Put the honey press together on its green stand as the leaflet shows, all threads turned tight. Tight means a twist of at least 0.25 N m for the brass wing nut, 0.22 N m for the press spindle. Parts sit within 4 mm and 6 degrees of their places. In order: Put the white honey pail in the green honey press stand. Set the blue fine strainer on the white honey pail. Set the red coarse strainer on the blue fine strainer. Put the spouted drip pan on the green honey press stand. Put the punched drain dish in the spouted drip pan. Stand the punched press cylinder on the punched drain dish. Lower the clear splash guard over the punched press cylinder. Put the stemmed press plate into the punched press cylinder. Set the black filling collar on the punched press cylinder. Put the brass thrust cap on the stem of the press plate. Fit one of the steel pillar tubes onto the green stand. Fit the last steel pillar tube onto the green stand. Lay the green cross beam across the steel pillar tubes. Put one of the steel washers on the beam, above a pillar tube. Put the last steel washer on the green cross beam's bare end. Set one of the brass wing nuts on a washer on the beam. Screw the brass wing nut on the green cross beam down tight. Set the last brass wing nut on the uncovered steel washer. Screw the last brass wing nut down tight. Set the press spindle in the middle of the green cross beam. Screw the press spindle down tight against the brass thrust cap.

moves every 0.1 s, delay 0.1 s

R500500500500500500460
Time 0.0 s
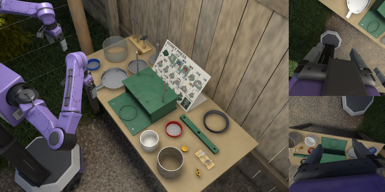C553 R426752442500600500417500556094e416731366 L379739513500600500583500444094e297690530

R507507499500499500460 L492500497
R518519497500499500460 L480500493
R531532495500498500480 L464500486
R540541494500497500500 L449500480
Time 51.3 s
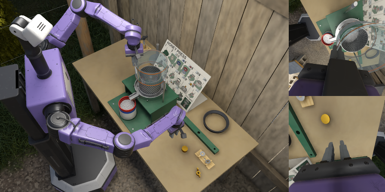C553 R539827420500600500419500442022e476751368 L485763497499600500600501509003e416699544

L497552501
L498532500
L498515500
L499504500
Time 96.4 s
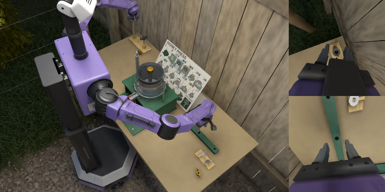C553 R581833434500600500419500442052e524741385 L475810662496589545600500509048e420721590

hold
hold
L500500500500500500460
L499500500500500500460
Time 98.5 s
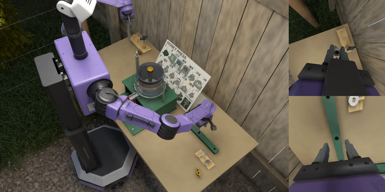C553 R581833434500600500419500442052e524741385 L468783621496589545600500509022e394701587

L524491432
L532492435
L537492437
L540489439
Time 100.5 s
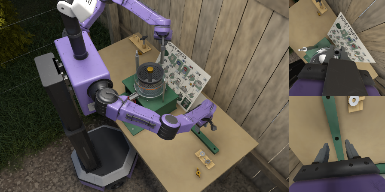C553 R581833434500600500419500442052e524741385 L528746526510589544597501476022e452680545

L514462440500524499500
L505462439500525500500
L498461439500525500500
L494462438500525500500
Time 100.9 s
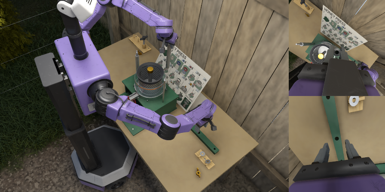C553 R581833434500600500419500442052e524741385 L534732503524589538584501446022e453677531

L492462438500525499500
L492465442500523499500
L492469450500520499500
L494477464500514500500
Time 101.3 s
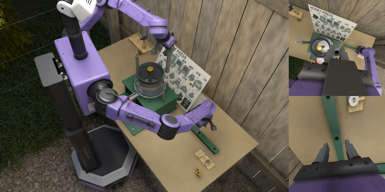C553 R581833434500600500419500442052e524741385 L532721484533589531568500427022e452674525

L497486480500508500500
hold
hold
hold
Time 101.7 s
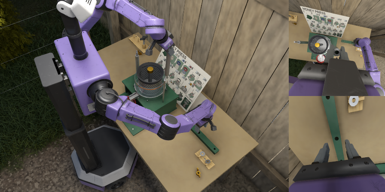C553 R581833434500600500419500442052e524741385 L530715475536589527558500419022e451673520

hold
hold
hold
hold
L498499500
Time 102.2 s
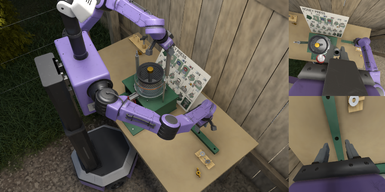C553 R581833434500600500419500442052e524741385 L530715475537589526558500419022e451673520

hold
L498498500
hold
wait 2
L488506507494500495500
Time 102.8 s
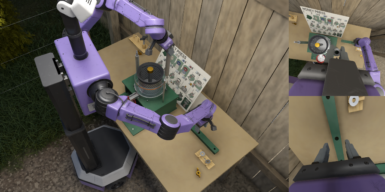C553 R581833434500600500419500442052e524741385 L530715475537589526558500419022e451673520

L478513512489500490500
L477517513489500491500
L484515509
L494509502
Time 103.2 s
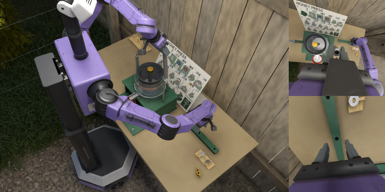C553 R581833434500600500419500442052e524741385 L525720478545588517557486419022e448672533

L501505495
L503502493
L503501495
L504499495502500501500
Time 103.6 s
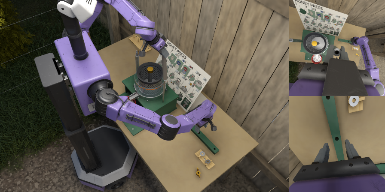C553 R582833434500600500419500442052e524741385 L525722477544588518558487419022e449673534

L506498492504500502500
L508500488507500504500
L509501485509500505500
L507500489
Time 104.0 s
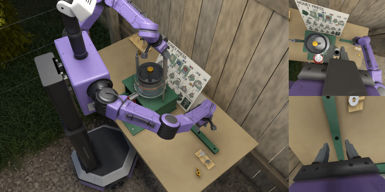C553 R581833434500600500419500442052e524741385 L527722474539589524558497419022e451674525

L504499494503500501500
hold
hold
hold
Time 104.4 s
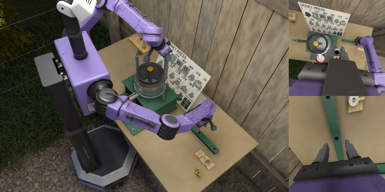C553 R581833434500600500419500442052e524741385 L528723473537589527558500419022e452674521

hold
L502501496501500499500
L503504495502500500500
L503507495
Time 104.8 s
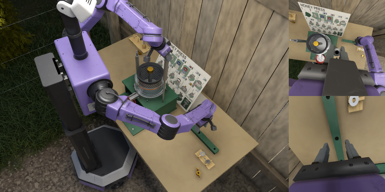C553 R581833434500600500419500442052e524741385 L528723472537589528558501419022e452674520

L503509497
L502510498
L501510498
hold
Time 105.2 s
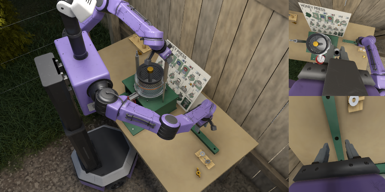C553 R581833434500600500419500442052e524741385 L529726472536588530558504419022e453675518

L500503498
hold
hold
R500518500 L498508501497501498500
R500536500500500501500 L497517504496501498500
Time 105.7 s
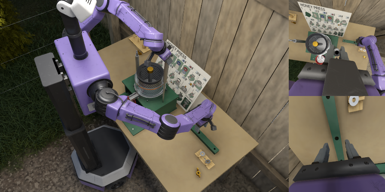C553 R581833434500600500419500442052e524741385 L529727472536588530558504419022e454676518

R500550500e500527523 L497529505496500498500
R500550501e498529523 L498538504
R499536500 L499545502
R499519500 L498547500
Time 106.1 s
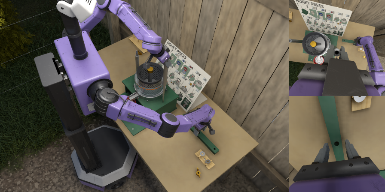C553 R581849434499600500419499442052e524750393 L528738473538589527558500419022e457679525

L498548499
L498548499
L499549499
L499548500
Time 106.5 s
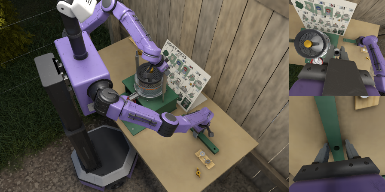C553 R581851434499600500419499442052e524751394 L528755473538589527558500419022e461685525

L499547499
L499544499
L499537499
L499529500
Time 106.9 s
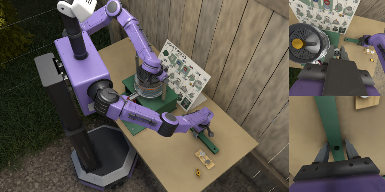C553 R581852434499600500419499442052e524751394 L528769473538589527558500419022e465691524

L499517500
hold
hold
hold
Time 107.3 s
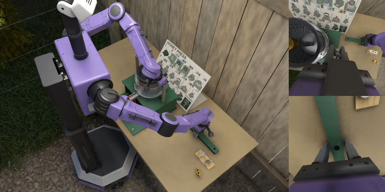C553 R581852434499600500419499442052e524751394 L528777473538589527558500419022e467694524

R500499500500499500460 L500500500500500500518
R500500500500499500460
R500500500500500500460
R500500500500500500490
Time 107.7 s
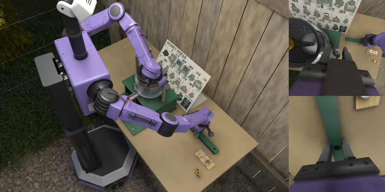C553 R581851434500600500419500441036e524751394 L528777473538589527558500419040e467694524

R500500500500500500490 L499491500
R500500500500500500490 L499474500
L500457500
L500448500
L499453502500497501500
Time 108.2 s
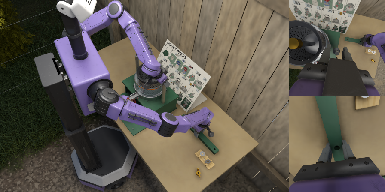C553 R581851434500600500419500441036e524751394 L528770473538589527558500419040e465691525

L498466505499491501500
L496480510499484502500
L495488517498479502500
L493493523498477502500
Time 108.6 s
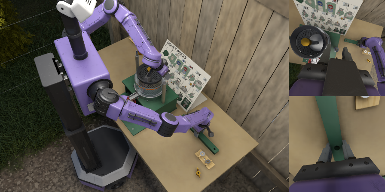C553 R581851434500600500419500441036e524751394 L527757475533589530567500426040e461685525

L492498528498476502500
L490503531498475502500
L490506532498475502500e497497512
L489508532498475501500
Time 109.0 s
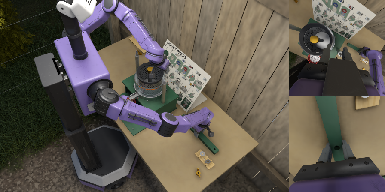C553 R581851434500600500419500441036e524751394 L524756483524591535583499445040e461685527

L490509533498475501500
R500496500 L490511532498476501500
R500488500 L490511532498476501500
R499477501 L489511532497476501500
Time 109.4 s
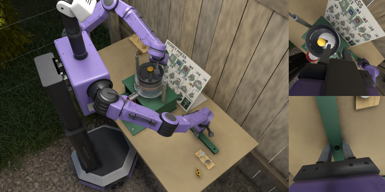C553 R581851434500600500419500441036e524751394 L521759494512592538596499472040e460685533

R498462504 L488511532497475500500
R494449509e501475479 L487511532497475500500
R490435516e501472478 L487512532498476500500
R487429522 L488513532497476500500
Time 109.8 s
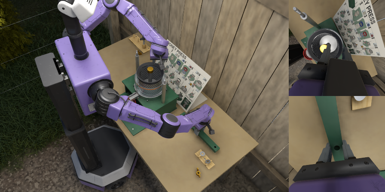C553 R580841435499600500419499441036e524743387 L517763506499593536600500504040e459687542

R484427527 L488514531497476500500
R481430529 L488514530497476499500
R480431531 L489515530498476499500
R479432532e501477498 L489515529498476499500
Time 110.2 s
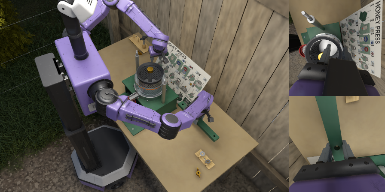C553 R576821443500600500419499442036e524735384 L514768515490594531596500529040e457689549

R478433532 L489516529498475499500
R477434533 L489516528498475498500
R476434534 L490516528498475498500
R473435534 L490517528498476498500
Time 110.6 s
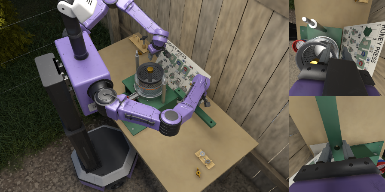C553 R569800453499600500419499442036e525727384 L511773525483595525583500555040e455693557

R471436535e503476513 L490518528498476498500
R467439535e503476516 L490519527498476498500
R462444536 L490519526498476498500
R456449537501500500500 L491519526498476498500
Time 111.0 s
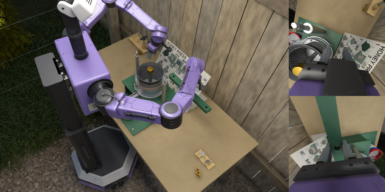C553 R558778466499600499419499442036e526717389 L508780536479596516561500579040e450699567

R451454537 L491520526499476497500
R447459537 L491520526499475497500
R444463537e499476526 L491520526499475497500
R442467537 L492520526499476497500
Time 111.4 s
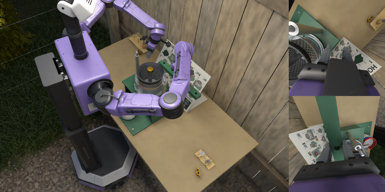C553 R542765478499600500418499442036e526708397 L505787545478597508536500593040e445704574

R441470536 L492520526500476497500
R439475536 L492520526500476497500
R438481536e494480538 L492520526500476497500
R443487533 L492520526500476497500
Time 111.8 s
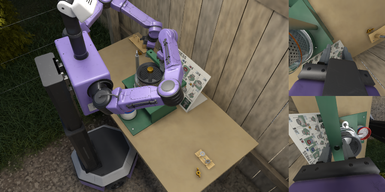C553 R525757489500600500418500442036e525702405 L503794553479598502511500599040e441707578

R454492527 L492520527500476497500
R468495518 L492521527500475497500
R483496509 L493521526501475497500
R493496503 L493521526501476498500
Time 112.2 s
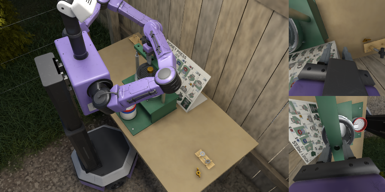C553 R507755499499600500419499442036e523697417 L500802563483599496478501598040e434714584

L494520526501476498500
L493520526501476498500
L493520527502476497500
L492521527502476497500
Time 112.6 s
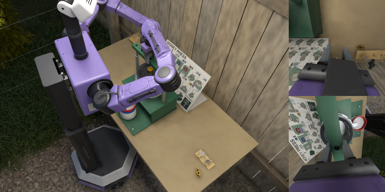C553 R507755499499600500419500442036e523697417 L498809572487599493451500587040e429718587

L493521527502476497500
L493521527502475498500
L493520527502475498500
L493521527502475498500
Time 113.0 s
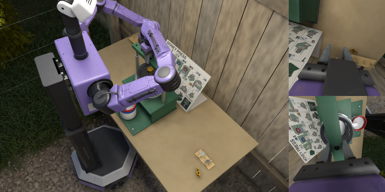C553 R507755499499600500419500442036e523697417 L496816582492599492428500570040e426723588

L493521527503476498500
L493521528503476498500
L492520528503476499500
L492520528503476499500
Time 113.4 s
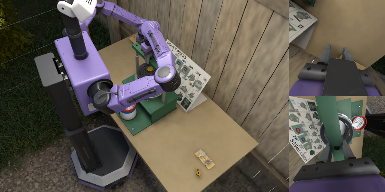C553 R507755499499600500419500442036e523697417 L494823590496600493413500549040e424726589

L492520528503476499500
L493521528503476499500
L493521528503475499500
L492521528503475499500
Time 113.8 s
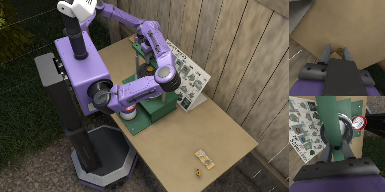C553 R507755499499600500419500442036e523697417 L492830600499600495403500523040e423730589

L492520528503476500500
L492519526503477500500
L493517523503480500500
L495513517502485500500
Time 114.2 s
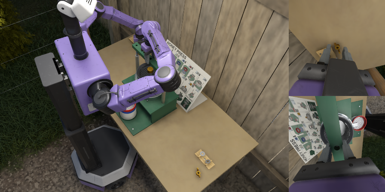C553 R507755499499600500419500442036e523697417 L489837609500600498400500494040e424734589

L497507510
hold
hold
hold
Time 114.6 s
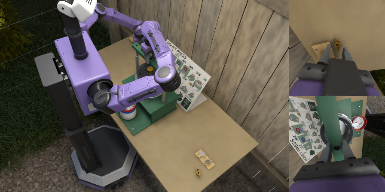C553 R507755500499600500419500442036e523697417 L488841614500600499402500480040e425737588

hold
hold
hold
R498495499
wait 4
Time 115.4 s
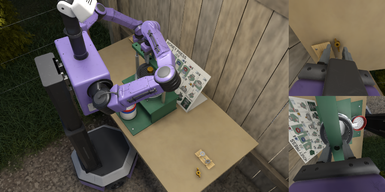C553 R506755499499600500419500442036e523697417 L488841614500600500402500481040e425737588

R500503500
R500508499
R500511500
R500508500500501499500
R499504500
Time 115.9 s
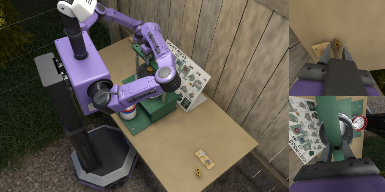C553 R507759499500600500419500442036e523698417 L488841614500600500402500481040e425737588

R497500500
R497498498
R498497497
R500497497
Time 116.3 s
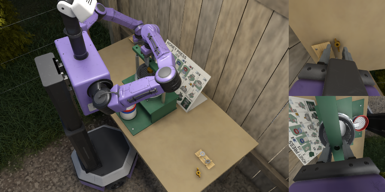C553 R506760500500600500418500442036e523698417 L488841614500600500402500481040e425737588

R501497499
R501497500
R500497502
R499498501e502504502
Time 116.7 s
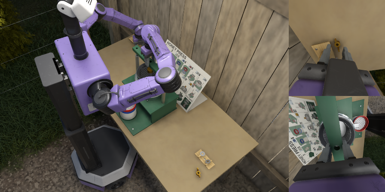C553 R507761499500600500418500442036e524699417 L488841614500600500402500481040e425737588

R498499500500500500500e502505501
R499499499e502504499
R499498499
hold
